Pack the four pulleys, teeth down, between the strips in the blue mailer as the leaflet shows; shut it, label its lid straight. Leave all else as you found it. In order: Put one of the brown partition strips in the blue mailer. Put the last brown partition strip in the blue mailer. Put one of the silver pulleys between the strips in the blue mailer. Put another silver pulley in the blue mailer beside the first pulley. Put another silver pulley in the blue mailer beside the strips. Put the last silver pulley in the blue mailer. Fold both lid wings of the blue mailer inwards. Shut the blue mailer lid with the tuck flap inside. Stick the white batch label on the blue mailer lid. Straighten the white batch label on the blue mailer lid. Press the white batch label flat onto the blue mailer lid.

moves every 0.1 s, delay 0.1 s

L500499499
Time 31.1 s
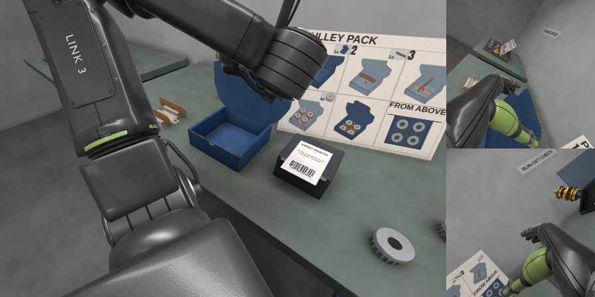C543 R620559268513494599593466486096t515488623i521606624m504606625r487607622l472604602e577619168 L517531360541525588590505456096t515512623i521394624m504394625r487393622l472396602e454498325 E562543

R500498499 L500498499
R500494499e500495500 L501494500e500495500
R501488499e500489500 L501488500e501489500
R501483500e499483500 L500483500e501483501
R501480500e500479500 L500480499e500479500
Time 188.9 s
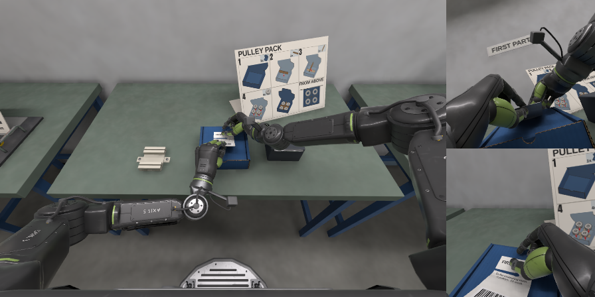C551 R502632370427568512500482598004t520534624i516562625m507544574r490540566l478539559e588560305 L502624346541542581512586450000t515459623i517449625m507455563r490457556l478459551e411610281 E500552

Rt492496501
Rt491496501 Lt501493498i502510496
Rt490496501 Lt500498499i500503499
Rt489495501 Lt500501500i500499500
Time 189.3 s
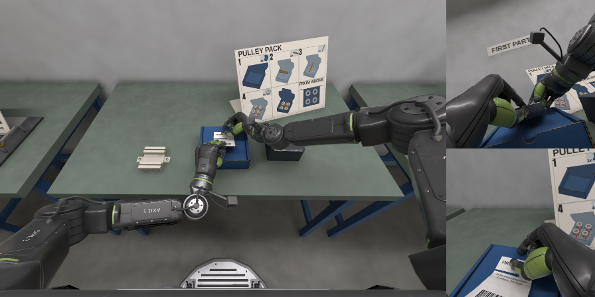C551 R502632370427568512500482598004t520533624i516562625m507544574r490540566l478539559e588561305 L502624346541542581512586450000t515459623i517449625m507455563r490457556l478459551e411610281 E500552

Rt488495501 Lt500503500i499497500
Rt488495500 Lt500505500i499495500
Rt487494500 Lt500508501i499491500m500501505r500502504l500501502
Rt487494500 Lt500509501i499493500m500501504r500501503l501502505
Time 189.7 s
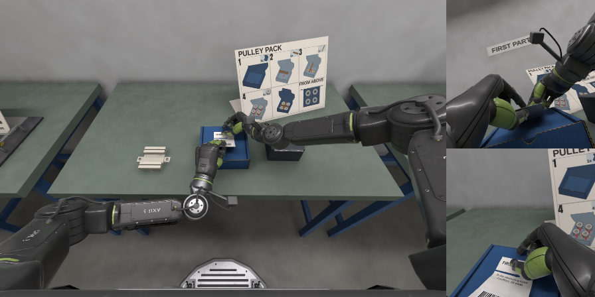C551 R501631370427568512500482598005t519533624i516562625m507544574r490540566l478539559e588560305 L502624346541542581512586450000t515463623i516445625m507455563r490457556l478459551e411610281 E500552

Rt486494500 Lt500508501m500501508r500502507l500501504
Rt486494500 Lt501506500r500500504
Rt485494500 Lt501504500m500499504r500500504l500500502
Li500499500m500500502r500500502
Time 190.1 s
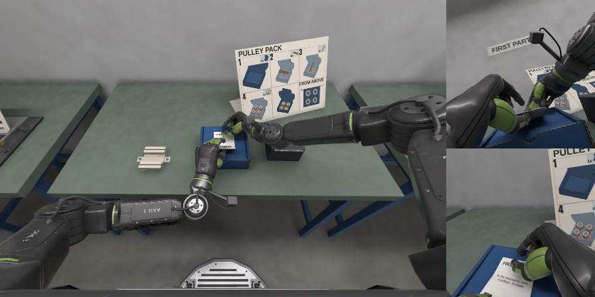C551 R501631370427568512500482598005t518533624i516562625m507544574r490540566l478539559e588560306 L502624346541542581512586450009t514472624i516439625m507457571r490459562l478460556e412610281 E500552

Rt485493500 Lt501500500m500500502r500500502
Rt484493500 Lr500500502l501500502
L500499499t502498501m499500502
Rt484493500 L500499498r500501501
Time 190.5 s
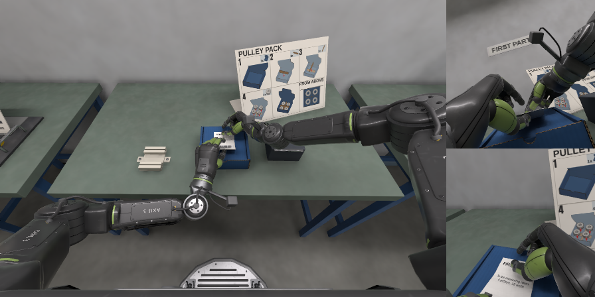C551 R501631370427567512500482598005t517532624i516562625m507544574r490540566l478539559e588560306 L502624346541542581512586450010t515473624i516438625m507457573r490459565l478460558e412610281 E500552

Rt484493500 L500500497t502498501r500501501l500500501
Rt483493500 L500500497t501498500l500501501
L500499496
L501498495t501498499
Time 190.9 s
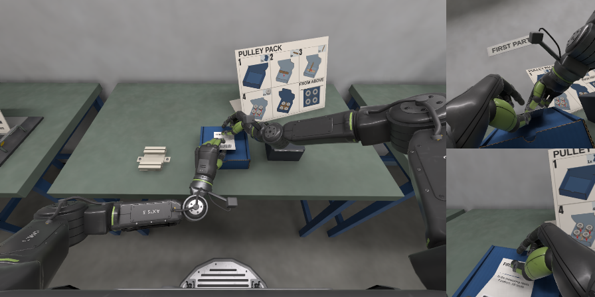C551 R501631370427567512500482598006t516532625i516562625m507544574r490540566l478539559e588560306 L502624345541542581512586450008t515471625i516438625m506457574r490460566l478461559e411610281 E500552

Rt483493499 L501498493
L500498491t502497499
L500498489
Rt483494499 L500498487
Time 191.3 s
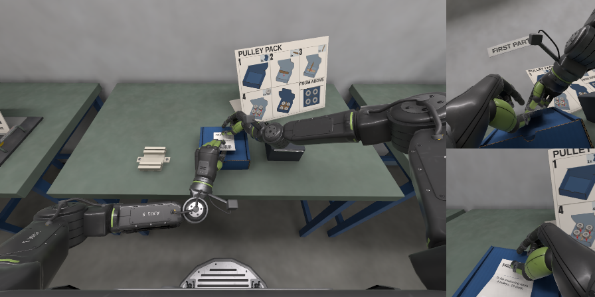C551 R501631370427567512500482598007t515531625i516562625m507544574r490540566l478539559e588560305 L502624343541542581512586450008t514471625i516438625m506457574r490460566l478461560e411611279 E500552

L500498487t503497499
L500498488
L501498489t504497499
Lt505497499
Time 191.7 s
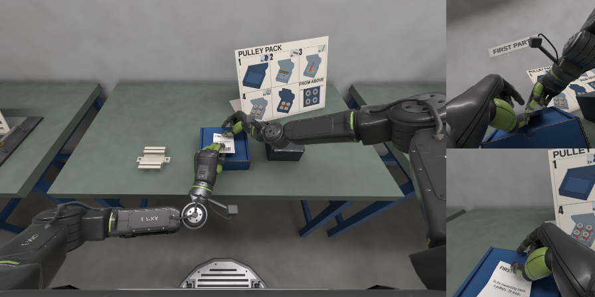C551 R501630370427567512500483598010t515528625i516562625m507544574r490540566l478539559e588560305 L502624340541541581512586450007t513470624i516438625m506457574r490460566l478461560e411612278 E500552

Rt484498498
Lt500499500
L499500501t498500501
Rt485497498
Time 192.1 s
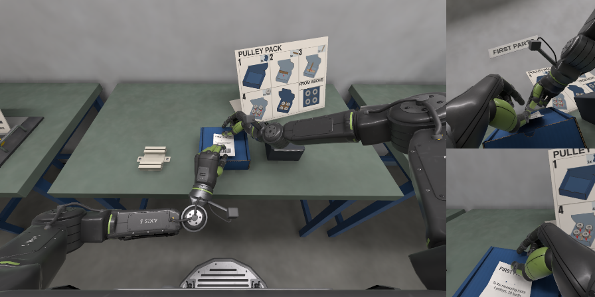C551 R501631370427567512500482598008t515530625i516562625m507544574r490540566l478539559e588560306 L502624339541542581512586450005t517467624i516438625m506457574r490460566l478461560e410612278 E500552

L500500502
L500501503t499500500
Rt486498498
Rt486498499
